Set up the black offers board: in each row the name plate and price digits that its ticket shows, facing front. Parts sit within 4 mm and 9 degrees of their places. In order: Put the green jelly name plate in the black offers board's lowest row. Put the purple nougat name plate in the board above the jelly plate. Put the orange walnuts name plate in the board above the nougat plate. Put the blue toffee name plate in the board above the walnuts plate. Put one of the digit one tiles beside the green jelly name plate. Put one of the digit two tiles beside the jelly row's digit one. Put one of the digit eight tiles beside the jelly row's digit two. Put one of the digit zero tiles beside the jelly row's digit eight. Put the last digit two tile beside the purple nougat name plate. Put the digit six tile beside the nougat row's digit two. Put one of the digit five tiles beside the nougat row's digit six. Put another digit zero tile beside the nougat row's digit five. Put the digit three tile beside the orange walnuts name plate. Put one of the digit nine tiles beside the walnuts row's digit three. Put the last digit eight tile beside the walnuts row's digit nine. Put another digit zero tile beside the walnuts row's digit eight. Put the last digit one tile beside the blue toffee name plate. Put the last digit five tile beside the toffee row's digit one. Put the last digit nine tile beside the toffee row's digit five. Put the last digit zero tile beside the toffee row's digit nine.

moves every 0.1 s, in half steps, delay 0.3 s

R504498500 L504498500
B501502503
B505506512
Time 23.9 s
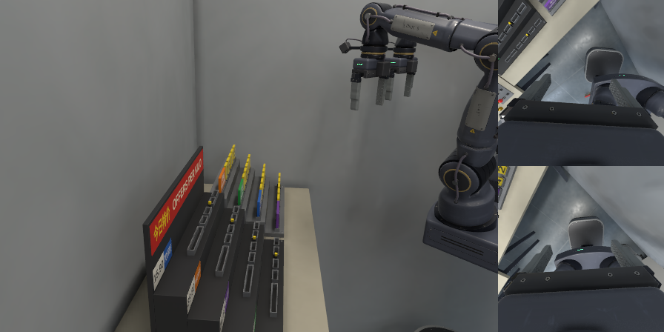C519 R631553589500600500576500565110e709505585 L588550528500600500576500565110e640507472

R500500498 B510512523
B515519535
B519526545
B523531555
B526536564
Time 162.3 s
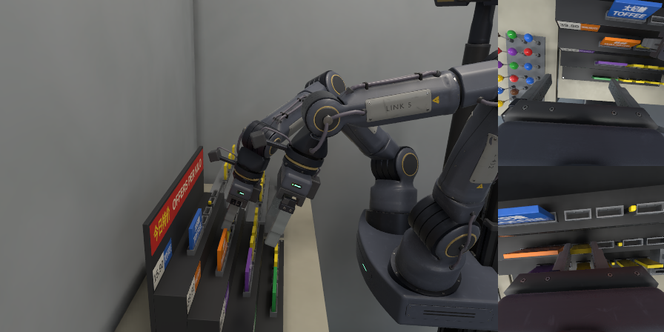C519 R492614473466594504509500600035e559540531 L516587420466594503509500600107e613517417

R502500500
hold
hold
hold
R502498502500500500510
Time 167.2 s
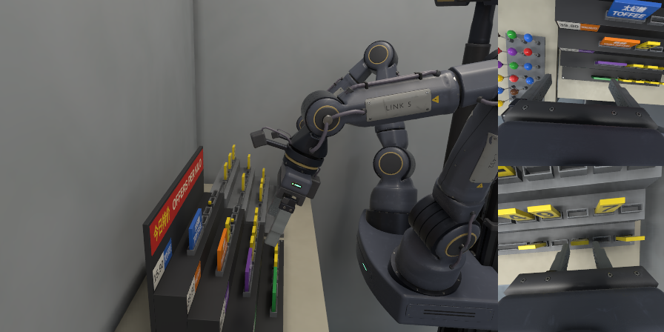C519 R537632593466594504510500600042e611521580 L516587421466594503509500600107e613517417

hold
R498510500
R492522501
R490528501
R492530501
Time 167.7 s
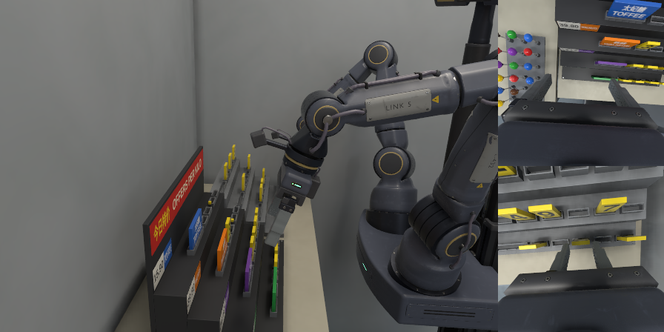C519 R537633592466594504509500600042e610521581 L516587420466594503509500600107e613517417

R494522501
R496512500
R500504500
hold
hold
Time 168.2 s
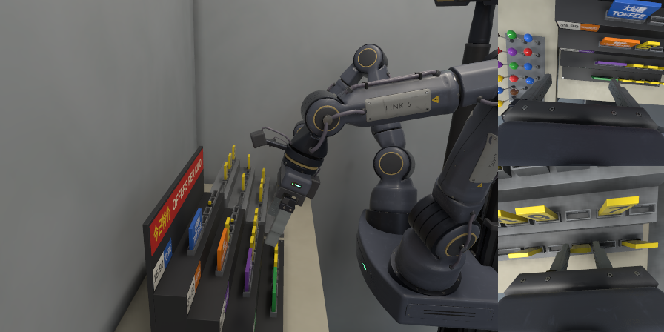C519 R534639593466594503509500600042e603523583 L516587421466594503509500600107e613517417

R502500500500500500487
hold
hold
R502498500
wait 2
R502496500500500500492
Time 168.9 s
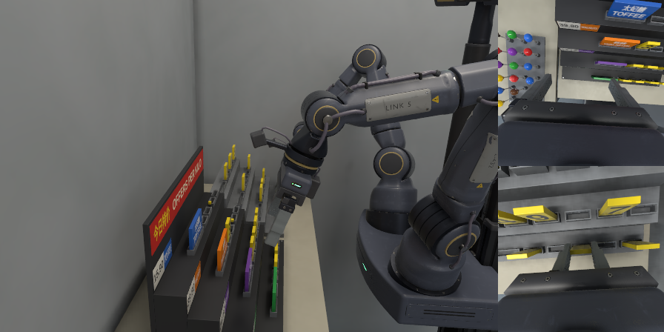C519 R534640592466594503509500600035e603524583 L516587421466594503509500600107e613517417

R502486500
R502472500
R504450498
R506432495
R507414491
R507408483
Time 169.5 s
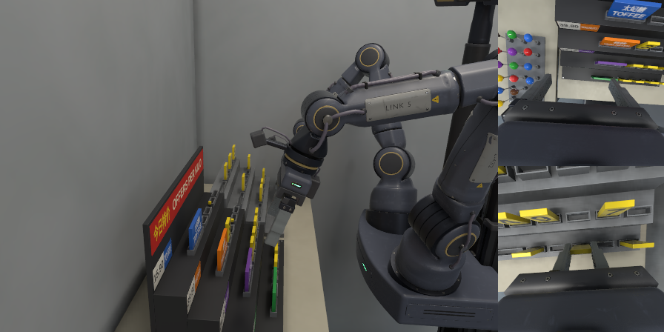C519 R534634592466594504510500600035e607522581 L516587421466594503509500600107e613517417

R501414470
R494424452
R486444429
R478458412
R473472402
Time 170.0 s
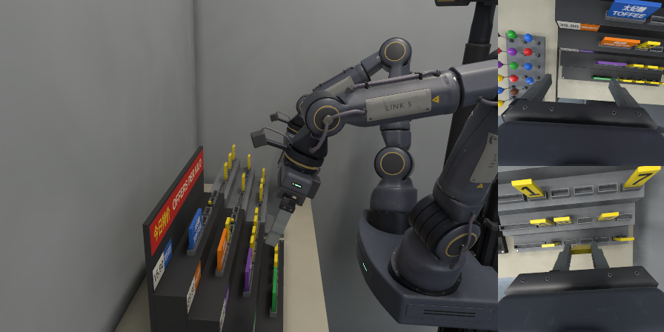C519 R535612586466594504510500600035e622518574 L516587420466594503509500600107e612517417

R471484398
R469492400
R469496398
R469498398
R469498398e430512502
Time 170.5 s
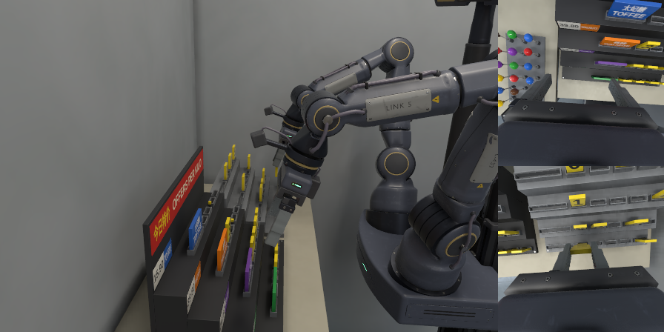C519 R527605560466594504510499600035e616518575 L516587420466594503509500600107e613517417

R469498398
R469498402
R471496400
R471496400
R469498400
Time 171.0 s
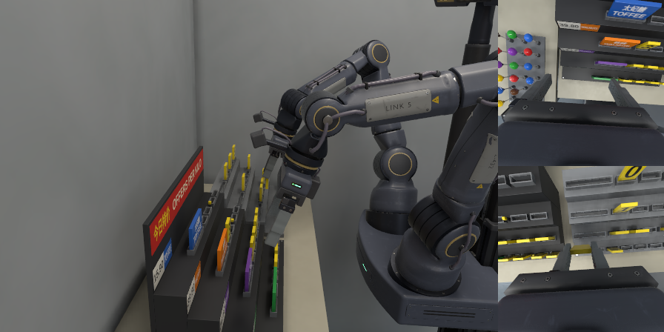C519 R519605536467594504510499600035e601520575 L516587420466594503509500600107e613518417

R467500400
R465500401
R463500403
R460502409
R455506418
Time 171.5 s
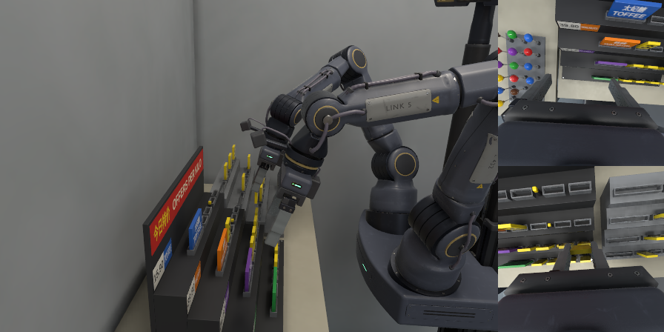C519 R509604506467594504510499600035e577526560 L516587420466594503509500600107e613517417

R453514440e450536452
R454520458
R468524479
R485520493
R496510500
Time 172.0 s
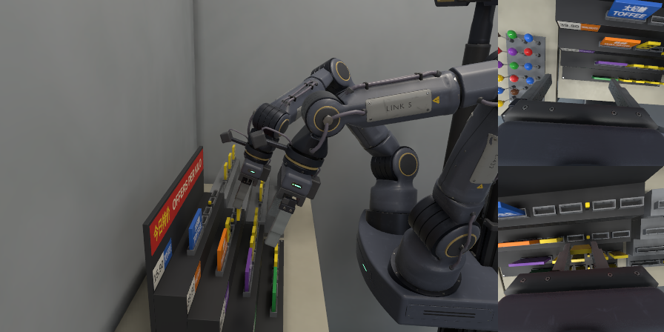C519 R497607487467594504510499600035e565533547 L516587420466594503509500600107e613517417

hold
hold
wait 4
R502498504
hold
hold
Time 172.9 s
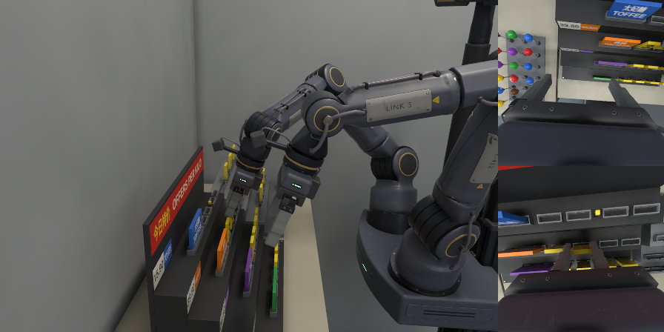C519 R494611485466594504509500600035e561536543 L516587420466594503509500600107e613517417

hold
R502504500
R502510500
R502514502
R502514502
R502512502
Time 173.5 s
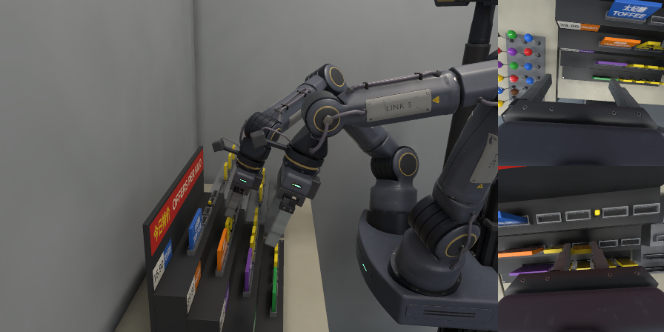C519 R494612485466594504509500600035e561537543 L516587420466594503509500600107e613517417

R502510502
R502506502
hold
R502500502
hold
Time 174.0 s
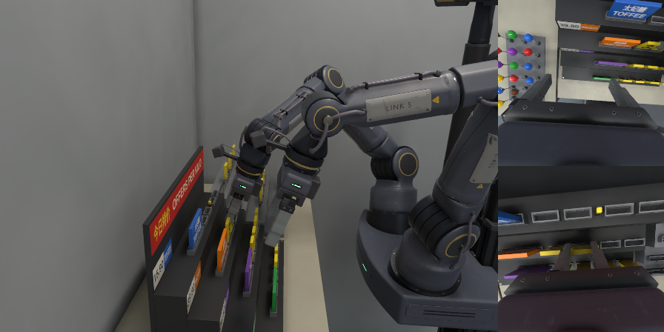C519 R494615486466594504510500600035e560537543 L516587420466594503509500600107e613517417

hold
hold
R502498502500500500510
R502498502500500500507
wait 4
R504492502
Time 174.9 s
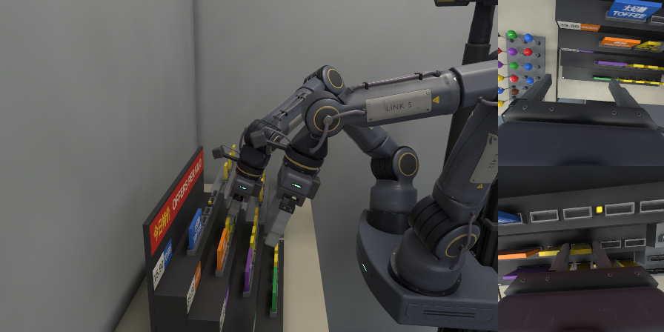C519 R494615486466594504509499600042e560537543 L516587420466594503509500600107e613517417

R508480501
R514466503
R520454504
R528454520
R534466543
R538482569
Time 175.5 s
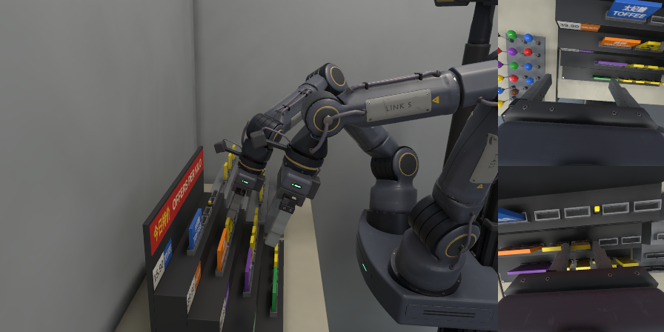C519 R496611486466594504509499600042e561536543 L516587420466594503509500600107e613517417

R542494587e548472572
R541506597e551476574
R537514601500500500500e554478568
R537516599e557482559
R535518599
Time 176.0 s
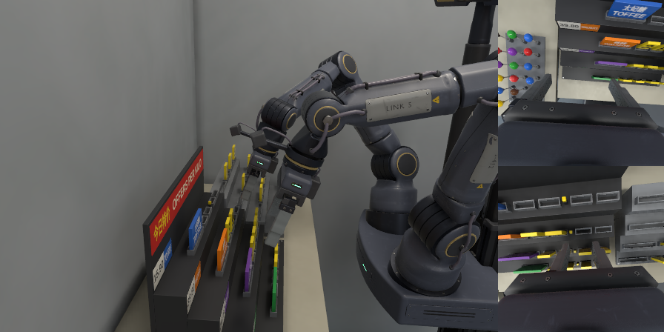C519 R505605501466594503509500600042e572528555 L516587420466594503510500600107e613517417

R535518601
R535518597
R535520601
R535520599
R535520599
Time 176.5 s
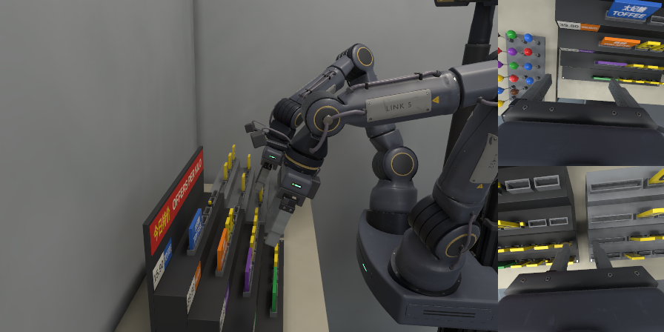C519 R515610531466594503509500600042e592523573 L516587420466594503510500600107e613517417

R535520599
R533520600
R535520599
R535520599
R535520599
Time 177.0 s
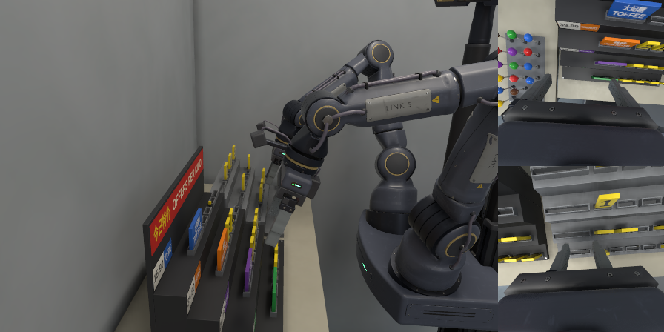C519 R524616558466594503509500600042e607520578 L516587420466594503510500600107e613517417

R535520601
R535520601
R533520600
R531520602
R529518600
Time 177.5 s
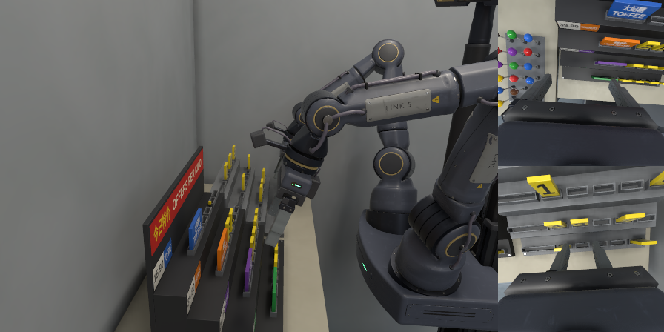C519 R533622584466594503509500600042e615520578 L516587421466594503510500600107e613517417

R525518602
R520520595
R511518581
R503518558
R499520532
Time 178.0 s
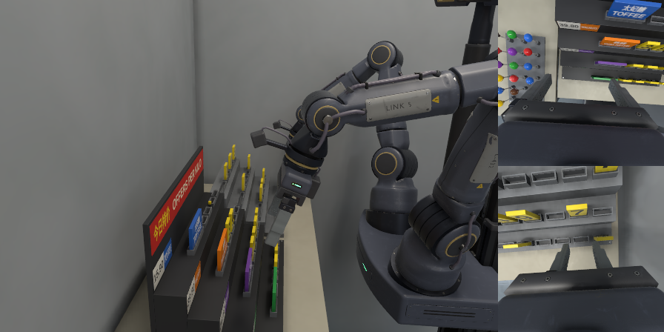C519 R540627611466594503510500600042e614522583 L516587421466594503510500600107e613517417

R497514514
R498506504
hold
hold
hold
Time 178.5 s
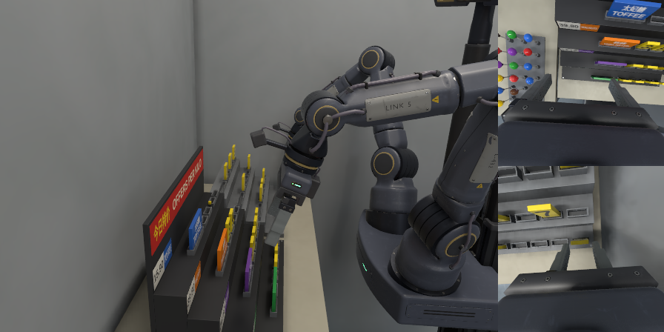C519 R540632620466594503509500600042e610525588 L516587421466594503509500600107e613517417

hold
R502498498
R500498496
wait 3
R498510498
R494522499
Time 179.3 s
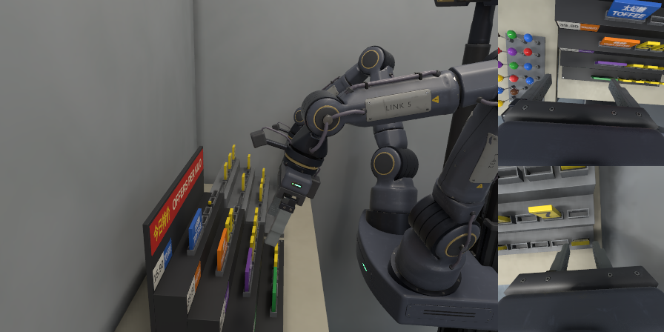C519 R539632619466594503509500600042e610525587 L516587421466594503509500600107e613517417

R492530499e488516523
R492530501e486516523
R494522501
R496512500
R500504500
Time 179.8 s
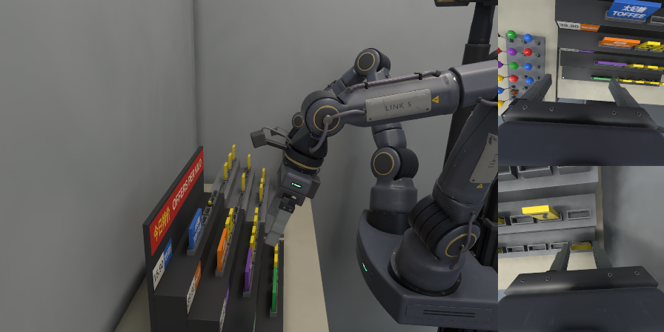C519 R538637619466594503509500600042e608527590 L516587421466594503509500600107e613517417

hold
hold
R502498500500500500487
hold
hold
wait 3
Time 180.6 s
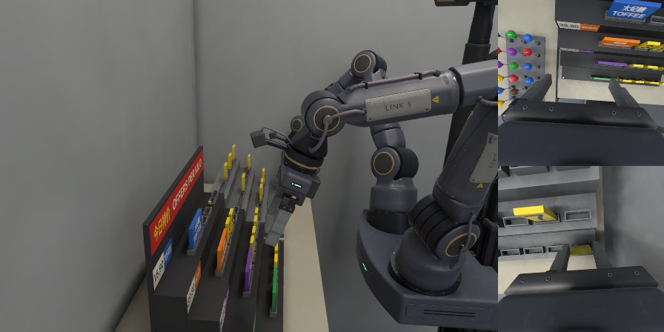C519 R537639619466594503509500600042e606529593 L516587421466594503509500600107e613517417

R502496498
R502486498500500500492
R504470498
R508450497
R514432495
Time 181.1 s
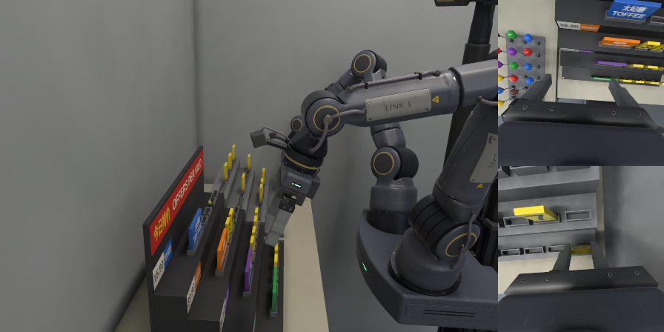C519 R537639619466594503509500600035e606528592 L516587421466594503509500600107e613517417

R523418490
R527410482
R521416464
R509424447
R496440426
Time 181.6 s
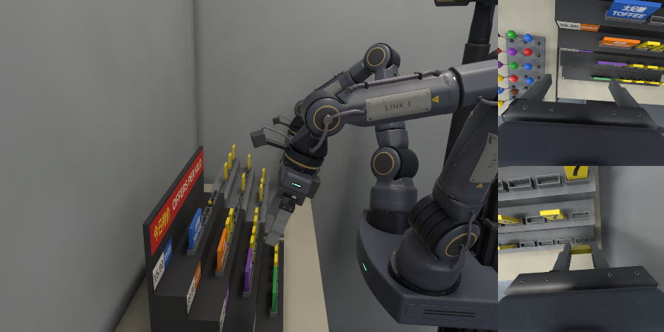C519 R541620617466594504510500600035e616521581 L516587421466594503509500600107e613517417

R484454411
R476468404
R471476398
R467482398
R467486400
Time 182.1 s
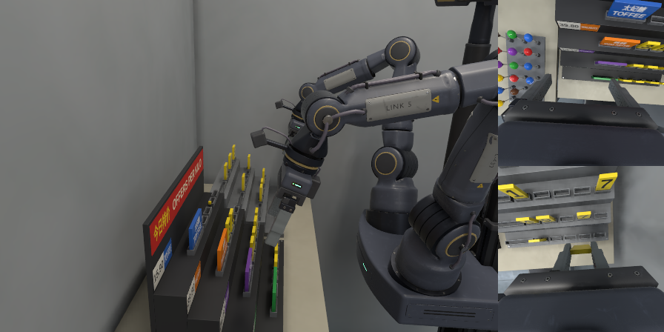C519 R539605597466594504510500600035e625517571 L516587420466594503509500600107e612517417

R465486399
R465488399
R467488400
R465486399
R465486401
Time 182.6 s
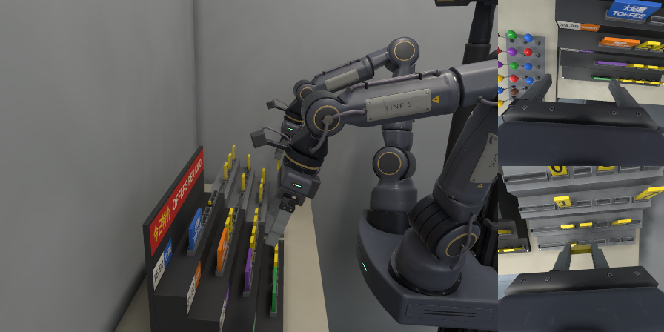C519 R529601570466594504509499600035e622518574 L516587420466594503509500600107e613517417

R465488401e427518520
R467488400e421518513
R467488398
R467488398
R465488399
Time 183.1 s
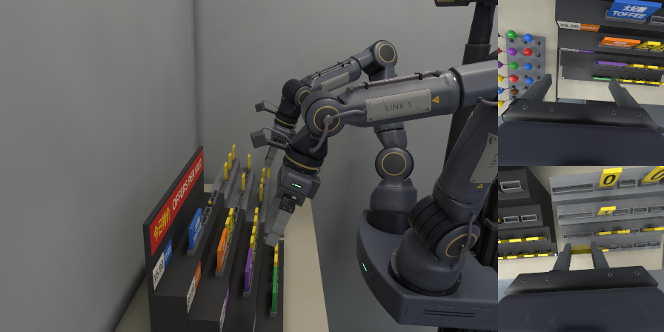C519 R520599546466594504509500600035e608521579 L516587420466594503509500600107e613517417

R465490401
R463494403
R462500409
R461508417e429530448
R463520439
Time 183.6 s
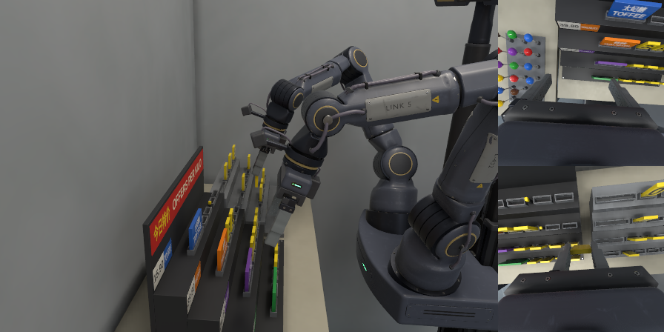C519 R509596516467594504510500600035e580527571 L516587420466594503509500600107e613517417

R464534461
R466546483
R472552496
R482546504
R492532503
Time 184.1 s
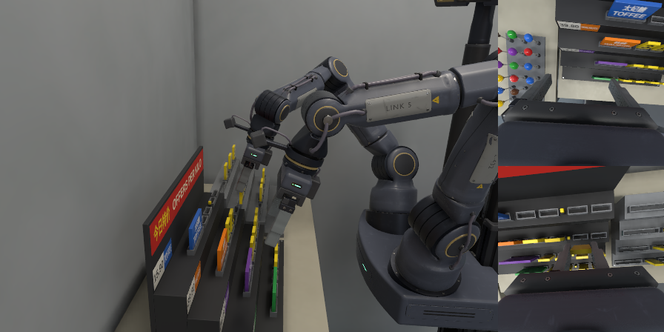C519 R498603501467594504509499600035e565534560 L516587420466594503509500600107e613517417

R500514502
hold
R502498502
hold
hold
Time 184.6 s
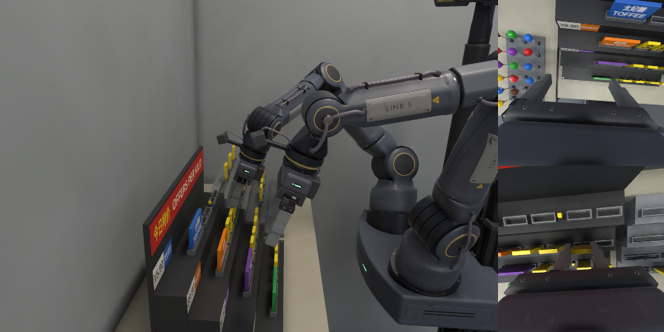C519 R496611501466594503509500600035e562537559 L516587420466594503509500600107e613517417

hold
R502498502
R502498504
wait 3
R500506502
R500512502
R500514502
R500512502
R502512502
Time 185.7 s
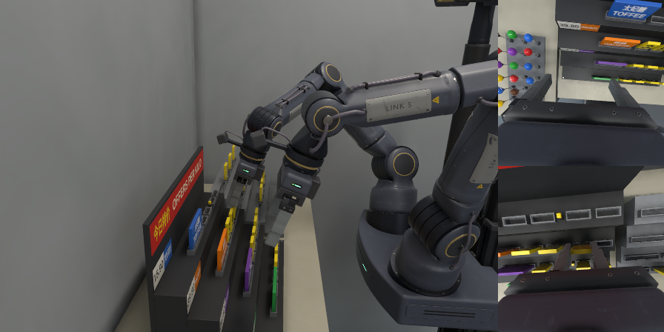C519 R495612501466594503509500600035e562537559 L516587420466594503509500600107e613517417

R502510502
R502506500
R502504500
hold
hold
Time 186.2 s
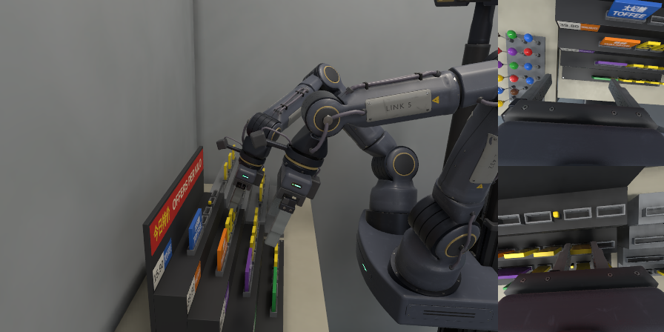C519 R495615502466594503509500600035e561538559 L516587420466594503509500600107e613517417

hold
R502498502500500500510
R502498502500500500507
hold
hold
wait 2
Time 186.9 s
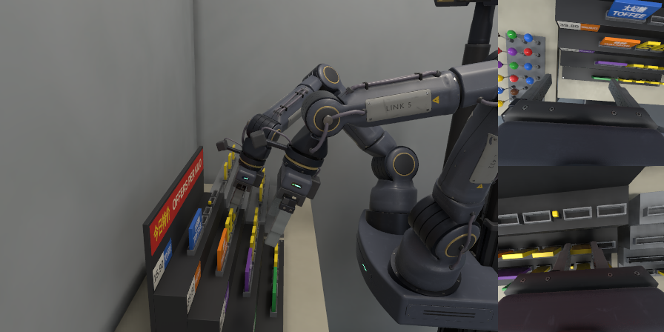C519 R495615502466594503509500600043e561538559 L516587420466594503509500600107e613517417

R504492500
R508480499
R514462501e513490509
R518446504e519484512
R516444517e526482518
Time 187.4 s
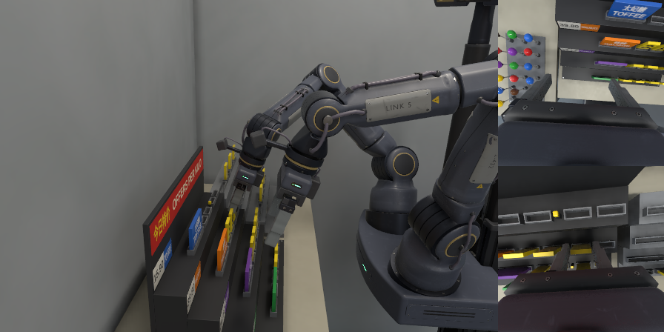C519 R496614501466594503509500600042e562537559 L516587420466594503509500600107e613517417

R509454531e524484524
R501468556
R497480579
R496490597
R495494603
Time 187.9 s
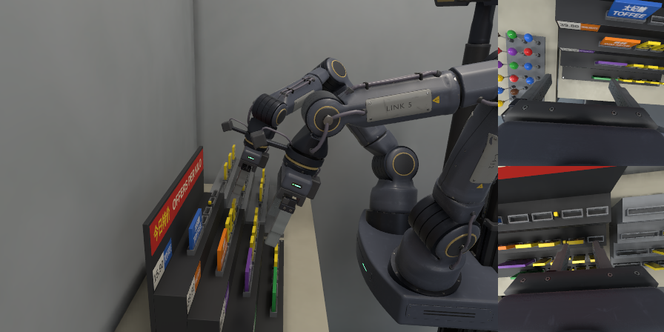C519 R498602508466594503509500600042e568533565 L516587420466594503510500600107e613517417

R496496611
R494498611e541500551
R496498611e538502547
R495498607e536500539
R495498607e533500535
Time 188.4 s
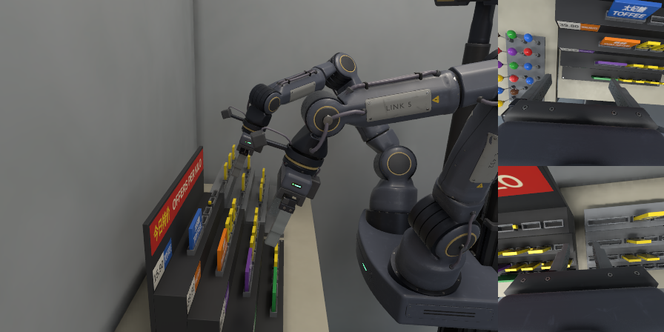C519 R497600532466594503509500600042e577531576 L516587420466594503510500600107e613517417

R493500609e529504532
R496500611e527506530
R496500611e523508528
R496500611e519510528
R495502607e512514527
